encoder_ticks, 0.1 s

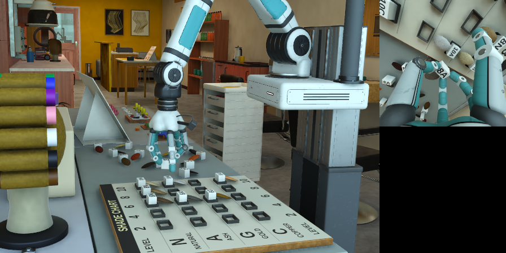R joints -19 36 119 -1 25 37, 485 148 85, 0 -1 -100, 96 -28 1, 28, tips 0 -21 145, 89 -29 145, 13 18 145, -13 18 146, -91 -29 145. Torso joints 835. Base. Camera 684 1479 433, -19 -96 -18, -98 19 2
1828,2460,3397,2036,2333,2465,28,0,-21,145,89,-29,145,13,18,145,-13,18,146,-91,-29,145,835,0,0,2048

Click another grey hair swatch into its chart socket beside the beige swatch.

1786,2471,3373,2051,2349,2724,13,0,6,127,89,-29,145,-2,-4,129,2,-2,130,-90,-30,145,835,0,0,2048
